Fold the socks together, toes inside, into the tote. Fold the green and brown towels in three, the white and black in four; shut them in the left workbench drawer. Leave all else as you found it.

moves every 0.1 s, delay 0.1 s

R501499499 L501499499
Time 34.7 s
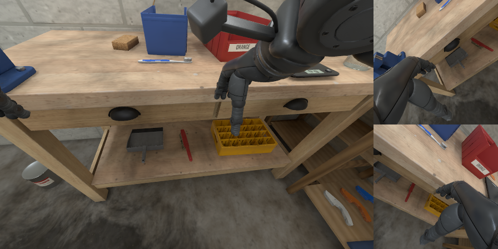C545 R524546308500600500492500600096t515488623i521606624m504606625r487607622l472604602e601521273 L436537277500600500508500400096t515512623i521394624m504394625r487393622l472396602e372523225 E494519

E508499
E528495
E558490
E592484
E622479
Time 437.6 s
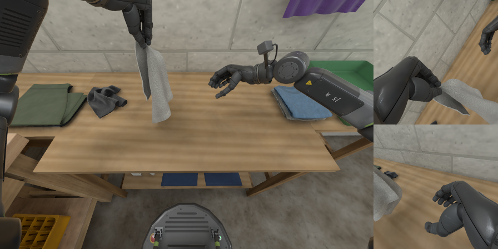C554 R525583351429569485478499598050t515514625i521579625m504579625r487580621l472582609e618564277 L474540345499597525452522415001t512463625i517446626m502448626r487453621l472451609e401545297 E500546

R487506509497501510500
R493502504
R497500501500501502500
hold
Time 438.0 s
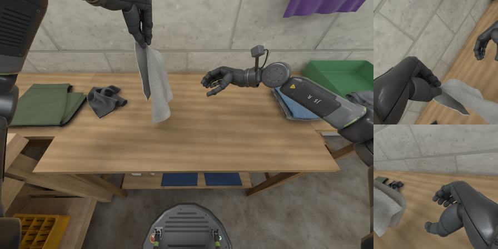C554 R519586355420558483480500598050t515514625i521579625m504579625r487580621l472582609e614569280 L474540345500597525452522415001t512463625i517446626m502448626r487453621l472451609e401545296 E500546

hold
hold
R498497498500499501500t500505500i500495500m500496500r500495500l500496500 L501499499500502500500
R495496496500498502500 L502498499500505500500
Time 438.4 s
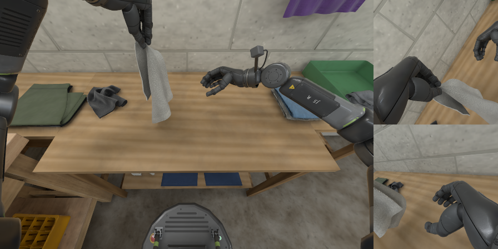C554 R519585355420558484480500598050t515514625i521579625m504579625r487580621l472582609e614569280 L474540345500597525452522415001t512463625i517446626m502448626r487453621l472451609e401545297 E500546

R492494494499496504500t500502500i500499500m500501500l500496500 L503496499500508500500e499499499
R490493493499496504500t500509499i500497500m500499500 L504495499500509500500
R489492493498496505500t500501500i500499500m500498500 L504494499501510500500
R489493493499496504500t500507499i500496500m500497500 L505495499501510500500
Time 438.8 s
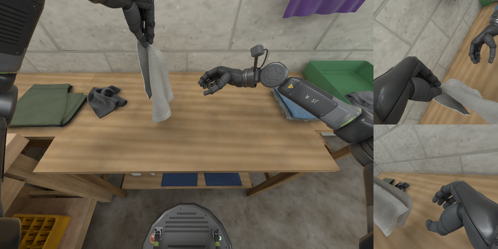C554 R516584354418554480476500597040t515521624i521575625m504577625r487575621l472577609e613570281 L475539346502597525444522420001t512463625i517446626m502448626r487453621l472451609e401545296 E500546

R489493493499495505500t500497500i500501500 L505495499500510500500
R489493493499495505500t500498500i500501500 L506496499500510500500
R489493493498495505500 L505496499500511500500
R489492493498496504500 L505495499500511499500
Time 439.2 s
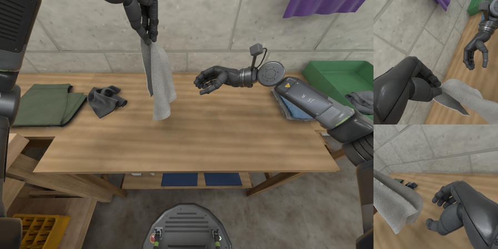C554 R512581351416548474470500595039t515520624i521574625m504575625r487575621l472577609e611572282 L478538346505597525433522429001t512463625i517446626m502448626r487453621l472451609e401546297 E500546

R489493493499496504500 L505494499500510499500
R489493493499495505500 L505495499500510500500
R489493493499495505500 L505496499501510500500
R490492493499496505500 L505496499500510500500
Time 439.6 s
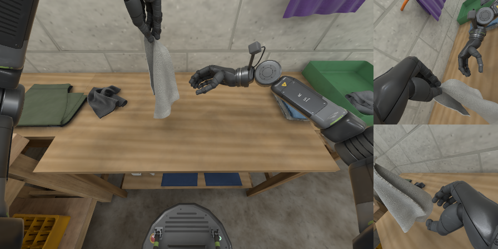C554 R508579349415542467464500593040t515520624i521574625m504575625r487575621l472577609e609574283 L480536346509597524424522439000t512463625i517446626m502448626r487453621l472451609e403546298 E500546

R491493493499496504500 L504496499500509500500
R493495495 L503496499500506500500
R496497497499498501500
L500499499500501500500
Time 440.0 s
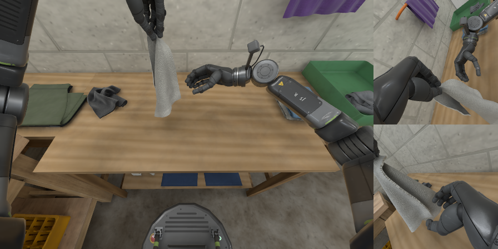C554 R505577346415538463460500592040t515520624i521574625m504575625r487575621l472577609e607576284 L482535346511597523418522447000t512463625i517446626m502448626r487453621l472451609e404547299 E500546

hold
hold
hold
hold
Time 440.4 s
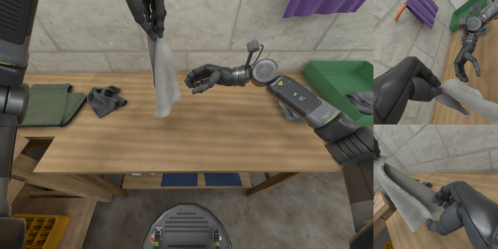C554 R505576346415538463460500591040t515520624i521574625m504575625r487575621l472577609e606576285 L481535346511597523418522448000t512463625i517446626m502448626r487453621l472451609e404547299 E500546

hold
hold
hold
hold
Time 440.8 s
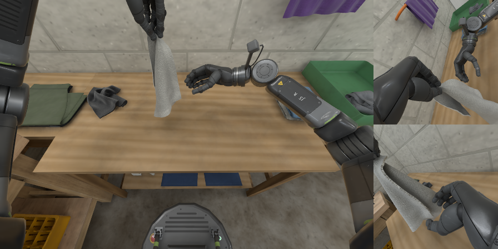C554 R505576346415538463460500591040t515520624i521574625m504575625r487575621l472577609e606576285 L481535346511597523418522448000t512463625i517446626m502448626r487453621l472451609e404547299 E500546

R500499499
hold
hold
hold
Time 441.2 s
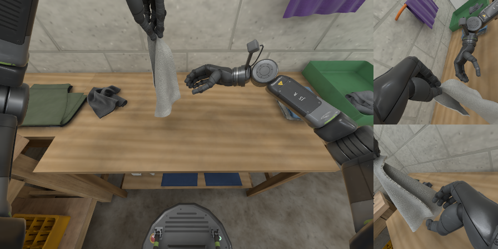C554 R505576346415538463460500591040t515520624i521574625m504575625r487575621l472577609e606576285 L481536346511597523418522448000t512463625i517446626m502448626r487453621l472451609e404547299 E500546

hold
hold
hold
hold
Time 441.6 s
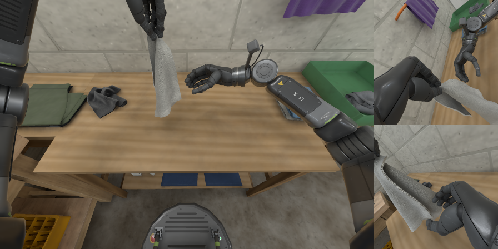C554 R505576346415538463460500591040t515520624i521574625m504575625r487575621l472577609e606576284 L481535346511597523418522448000t512463625i517446626m502448626r487453621l472451609e404547299 E500546

hold
hold
hold
hold
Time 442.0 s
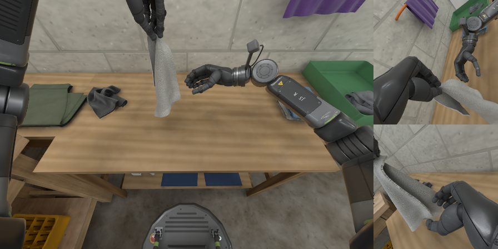C554 R505576346415538463460500591040t515520624i521574625m504575625r487575621l472577609e606576284 L481535346511597523418522448000t512463625i517446626m502448626r487453621l472451609e404547299 E500546

hold
hold
hold
hold
hold
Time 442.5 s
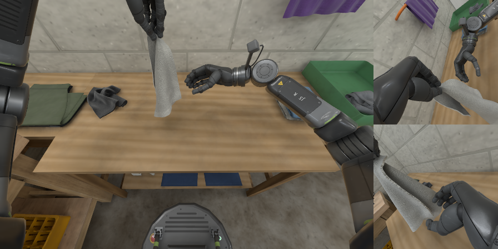C554 R505576346415538463460500591040t515520624i521574625m504575625r487575621l472577609e606576284 L481535346511597523418522448000t512463625i517446626m502448626r487453621l472451609e404547299 E500546

hold
R495501498m500501500r500498500l500497500
R490504496t501507499i500496499m500499500
R483507494500501500500t500501500i500498500m500498500l500499500
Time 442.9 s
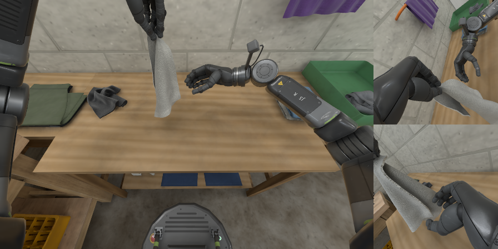C554 R504577346415538463460500592040t515520624i521574625m504575625r487575621l472577609e606576285 L481535346511597523418522448000t512463625i517446626m502448626r487453621l472451609e404547299 E500546

R480508493t501507499i500496500m500498500l500499500
R478509492t501515497i500492499m500495499
R478509492t500498500i500501500m500499500
R482507494t499494501i500503500
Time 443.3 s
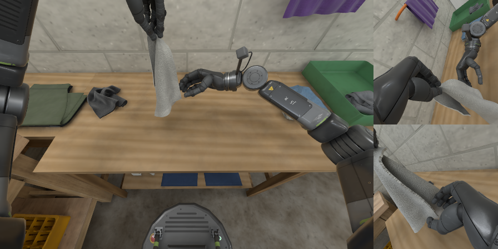C554 R497580344415538463460500592029t516527623i521569625m504572625r487573621l472575609e604578286 L481535346511597523418522448000t512463625i517446626m502448626r487453621l472451609e404547299 E500546

R487505496
hold
hold
R500499499
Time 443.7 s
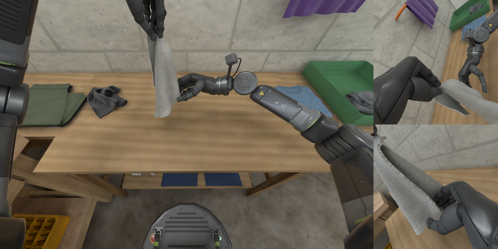C554 R492583343415538463460500592035t515522624i521572625m504572625r487573621l472574609e602579287 L481536346511597523418522448000t512463625i517446626m502448626r487453621l472451609e404547299 E500546

hold
hold
hold
hold
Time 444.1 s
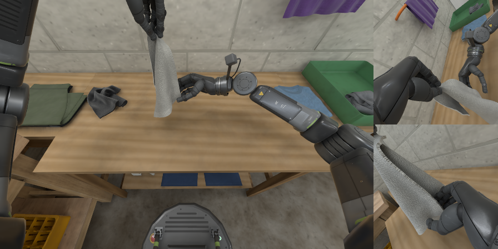C554 R492583343415538463460500592036t515522624i521572625m504572625r487573621l472574609e601579287 L481535346511597523418522448000t512463625i517446626m502448626r487453621l472451609e404547299 E500546

hold
hold
Rt500505500i500496500m500496500r500495500l500496500
hold
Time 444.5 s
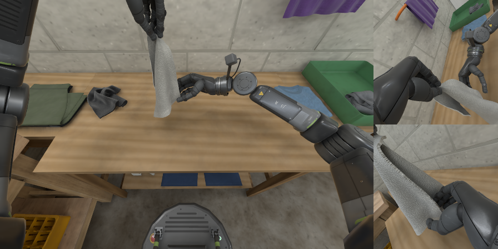C554 R492583343415538463460500592036t515522624i521572625m504572625r487573621l472574609e601579287 L481536346511597523418522448000t512463625i517446626m502448626r487453621l472451609e404547299 E500546

Ri500496500m500496500r500495500l500495500
Rt500504500i500496500m500496500r500495500l500495500
Rt500503500i500496500m500496500r500495500l500495500
Rt500504500i500496500m500496500r500495500l500494500
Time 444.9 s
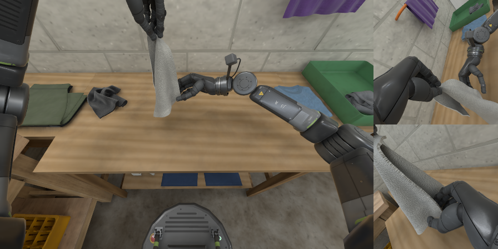C554 R492583343415538463460500592026t515527624i521568625m504567625r487567621l472569609e601579287 L481536346511597523418522448000t512463625i517446626m502448626r487453621l472451609e404547299 E500546

Rt500504500i500496500m500496500r500495500l500494500
Rt500504500i500496500m500496500r500495500l500494500
Rt500504500i500496500m500496500r500495500l500494500
Rt500504500i500496500m500496500r500495500l500494500
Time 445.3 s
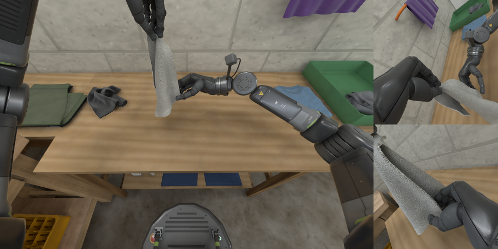C554 R492583343415538463460500592016t515531624i521563625m504562625r487561622l472562609e601579287 L481535346511597523418522448000t512463625i517446626m502448626r487453621l472451609e404547299 E500546

Rt500504500i500496500m500496500r500495500l501494500
Rt500504500i500496500m500496500r500495500l501495500
Rt500504500i500496500m500496500r500495500
Rt500504500i500495500m500496500r500495500l500497500
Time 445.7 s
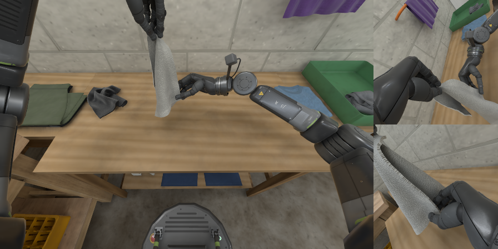C554 R492583343415538463460500592007t515536624i521558625m504557625r487555622l473555610e601579287 L481535346511597523418522448000t512463625i517446626m502448626r487453621l472451609e404547299 E500546

Rt500504500i500495500m500496500r500495500l500495500
Rt500505500i500495500m500495500r500495500
Rt500507500i500494499m500495500
Rt500505499i500492498m500494499
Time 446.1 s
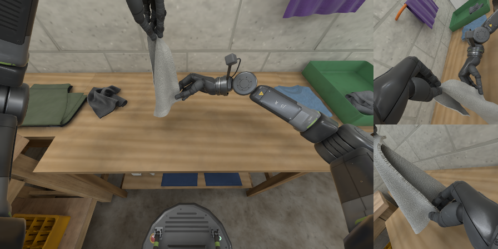C554 R492583343415538463460500592003t515537625i521555626m504554626r487549622l472550610e601579287 L481536346511597523418522448000t512463625i517446626m502448626r487453621l472451609e404547299 E500546

Ri499493498m500495499
Rt501517494i498490496m500495497
Rt502528489i498486494m501493496
Rt504536484i498482492m501491495
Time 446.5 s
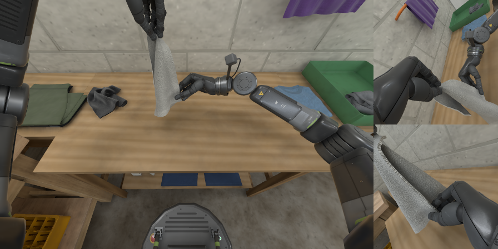C554 R492583343415538463460500592001t515536626i521553626m503552626r487547622l473549610e601579287 L481536346511597523418522448000t512463625i517446626m502448626r487453621l472451609e404547299 E500546

hold
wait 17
R501499499
hold
hold
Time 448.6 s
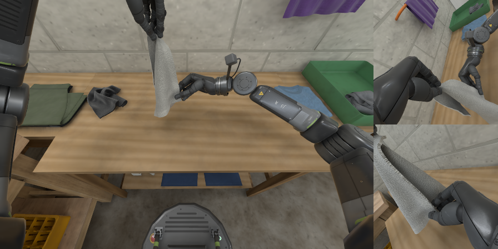C554 R492583343415538463460500592001t515538626i523554626m503552626r487547622l473549610e601579287 L481535346511597523418522448000t512463625i517446626m502448626r487453621l472451609e404547299 E500546

hold
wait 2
R504498501501501498500 L500500501500498500500
R510497504502501495500e506487501 L499501504499496500500
R516496508504502491500 L499503508499494500500
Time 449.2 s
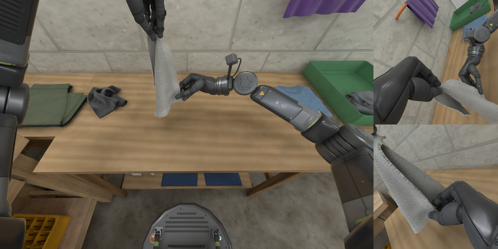C554 R493583343415539464461500592001t515538626i523554626m503552626r487547622l473549610e602578287 L481536346511597523419522446000t512463625i517446626m502448626r487453621l472451609e404547299 E500546

R520495511505502489500 L499505510498492500500
R522494512506502488500 L499506511498491500500
R523492512506502488500 L498505511498491500500
R524490512506502488500 L498505511498492501500
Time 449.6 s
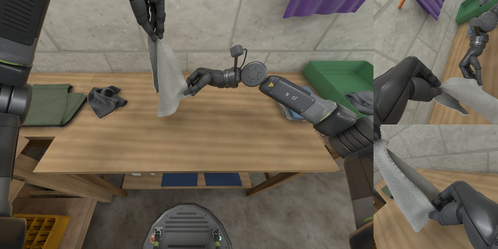C554 R501582348421553469463499593001t515538626i523554626m503553627r487547622l473549610e605571288 L481538350509597521425520438000t512463625i517446626m502448626r487453621l472451609e405547299 E500546

R524488511506502488500 L498505510498492501500
R523485511505502488500 L498505510498492500500
R522483512505502488500 L498504510498491500500
R520481512505502489500 L498504510498491500500
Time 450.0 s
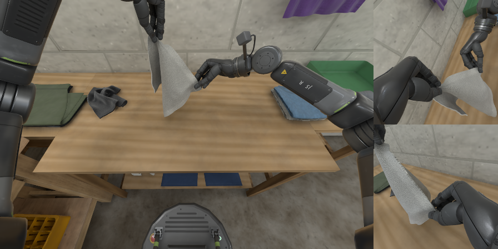C554 R510578353430567475466498594001t515538626i523554626m503553627r487547622l473549610e608564287 L480540355506598519432518429000t512463625i517446626m502448626r487453621l472451609e407546300 E500546

R519480511505502489500 L498504510498492500500
R518478511505502489500 L498505510498492500500
R516477511505502489500 L498505510498492500500
R513476511505502489500 L498505510498492500500
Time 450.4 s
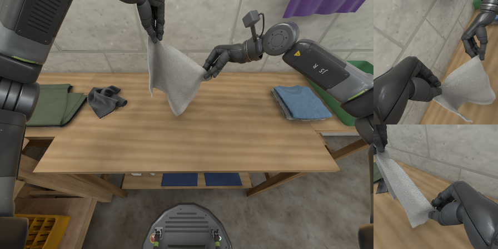C554 R518571358440578482468497595001t515538626i523554626m503553627r487547622l473549610e608556288 L479543359504599516440515422001t512463625i517446626m502448626r487453621l472451609e408546301 E500546

R512475511506502488500 L498504510498492500500
R510473512506502488500 L498505511498492501500
R509472513506502488500 L498505511498491501500
R505474512505502488500 L498505511498491500500
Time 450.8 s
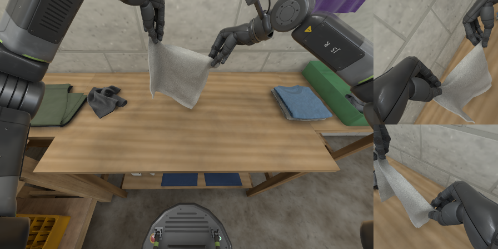C554 R523562363452587489470495595001t516538626i523554627m503553627r487547622l473549610e606548290 L479545363502599514449513415001t512463625i517446626m502448626r487453621l472451609e410545302 E500546

R502475512506502488500 L497505511498491500500
R499477512506502487500 L497506511498491500500e507496503
R498478512506502488500 L497505511498492500500e506495502
R498482510505502490500 L498504509498493500500
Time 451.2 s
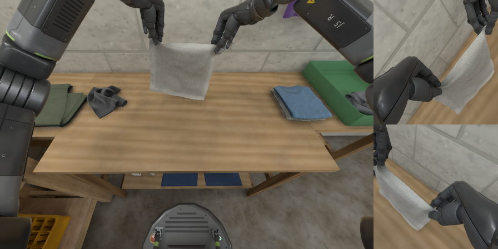C554 R525553369466594497471493596001t516538626i523554627m503553627r487547622l473549610e601539293 L478548368500599511459510409001t512463625i517446626m502448626r487453621l472451609e413545303 E500546

R499487506504501493500 L499502506499495500500
R500493503502501496500 L499501502
hold
hold
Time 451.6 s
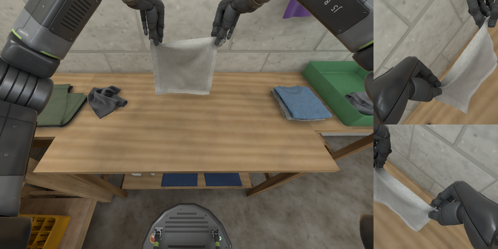C554 R525549372475597501472491596001t516538626i523554627m503553627r487547622l473549610e596534295 L477549370500600509464509407001t512463625i517446626m502448626r487453621l472451609e415544303 E500546

L500499499
hold
hold
hold
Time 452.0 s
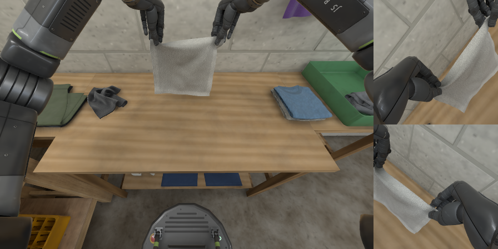C554 R525549372475597501472491596001t516538626i523554627m503553627r487547622l473549610e596534295 L478549370500600509464509407001t512463625i517446626m502448626r487453621l472451609e415544303 E500546

hold
hold
hold
hold
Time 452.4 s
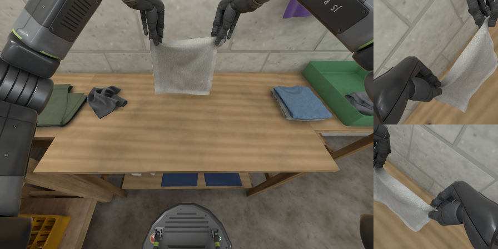C554 R525549372475597501472491596001t516538626i523554627m503553627r487547622l473549610e596534295 L478549370500600509464509407001t512463625i517446626m502448626r487453621l472451609e415544303 E500546

hold
hold
hold
hold
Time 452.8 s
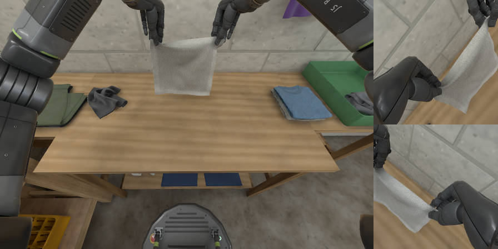C554 R525549372475597501472491596001t516538626i523554627m503553627r487547622l473549610e596534295 L478549370500600509464509407001t512463625i517446626m502448626r487453621l472451609e415544303 E500546

hold
hold
hold
hold
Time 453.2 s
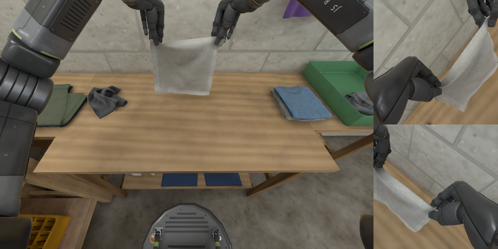C554 R525549372475597501472491596001t516538626i523554627m503553627r487547622l473549610e596534295 L478549370500600509464509407001t512463625i517446626m502448626r487453621l472451609e415544303 E500546

hold
hold
hold
hold
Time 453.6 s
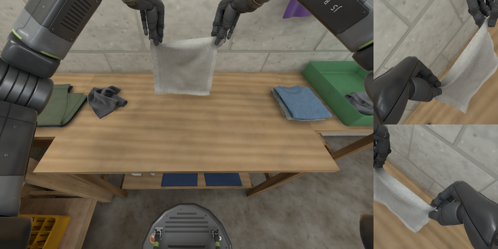C554 R525549372475597501472491596001t516538626i523554627m503553627r487547622l473549610e596534295 L478549370500600509464509407001t512463625i517446626m502448626r487453621l472451609e415544303 E500546

hold
R506502498 L506504499
R513505498500500499500 L514509499
R522509497500500498500 L523516497499499500500
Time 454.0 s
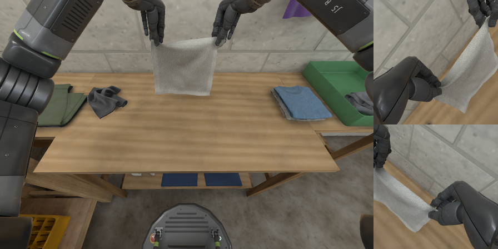C554 R526550371475597501472491596001t516538626i523554627m503553627r487547622l473549610e596534295 L479550371500600509464509407001t512463625i517446626m502448626r487453621l472451609e415544303 E500546

R527510496501500498500 L528518496
R527512494501499498500 L527521494
R524512492501499498500 L525520492
R519513491501500498500 L520519490
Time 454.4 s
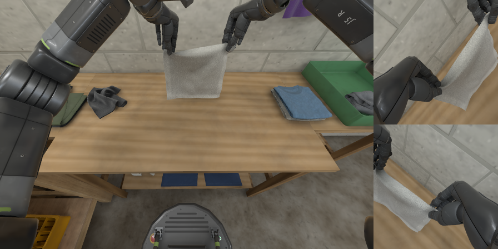C554 R535555370477597502472491596001t516538626i523554627m503553627r487547622l473549610e602537292 L489558369500600508465508407001t512463625i517446626m502448626r487453621l472451609e420547305 E500546

R515513489501500498500 L516519489
R511513486500500498500 L511517487
R509514482 L508517483
R507514477e517505485 L506516477
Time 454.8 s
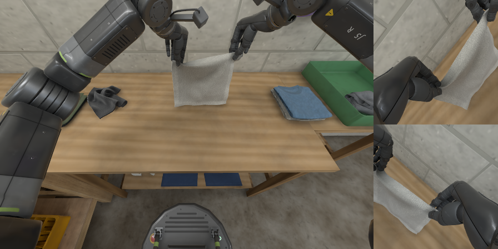C554 R541560366480598503471491595001t516538626i523554627m503553627r487547622l473549610e609540287 L495565365500600509465508407001t512463625i517446626m502448626r487453621l472451609e422552306 E500546

R506515472e519505482 L505515472
R504515468 L504515469
R503515468 L502514469
R501516470499500500500 L501515471498500500500e492508497
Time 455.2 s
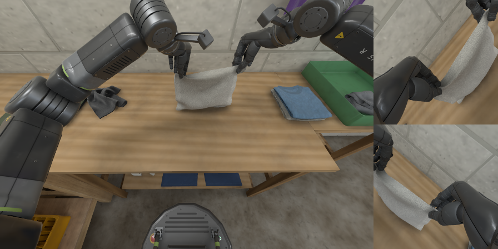C554 R544566356480598503472491595001t516538626i523554627m503553627r487547622l473549610e616543280 L497571355500600509465508407001t512463625i517446626m502448626r487453621l472451609e420556305 E500546

R500516471497500500500 L500515473497500500500
R500516472 L500516474496500500500
R500516472496500500500 L500516473496500500500
R500516472496500500500 L500516473497500500500
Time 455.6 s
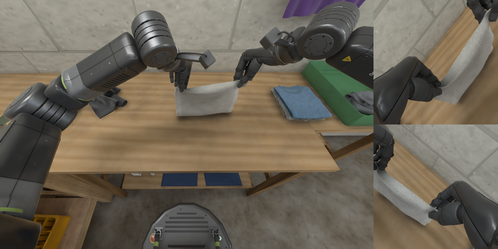C554 R544573345480598500472494596001t516538626i523554627m503553627r487547622l473549610e621545274 L498577344500600505465505406001t512463625i517446626m502448626r487453621l472451609e417560304 E500546

R500516472496500500500 L499516474497500500500
R500516473497500499500 L499517474497500500500
R500517473497500499500 L500517475496500500500
R500517474496499500500 L500517475495500500500
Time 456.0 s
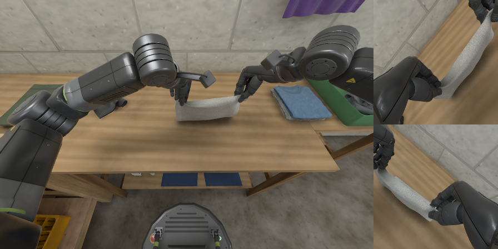C554 R544580334480598496472498596001t516538626i523554627m503553627r487547622l473549610e625548269 L498584335500600502466502406001t512463625i517447626m502448626r487453621l472451609e415564303 E500546

R501519474494500500500 L500518476494500500500
R500519475493500500500 L500518476494500500500
R500519476494500500500 L500519477494500500500
R500520476494499500500 L499519477494500500500e498510497
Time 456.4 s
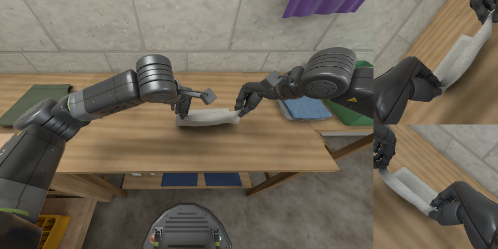C554 R545587324480597489472505596001t516538626i523554627m503553627r487547622l473549610e627550265 L498591325500600494466495406001t512463625i517447626m502448626r487453621l472451609e415569302 E500546

R500519476494500499500e505501491 L499519478494500500500e498509497
R499516480495500499500 L499516482495500500500
R499511486496500500500 L500511487496500500500
L499505493
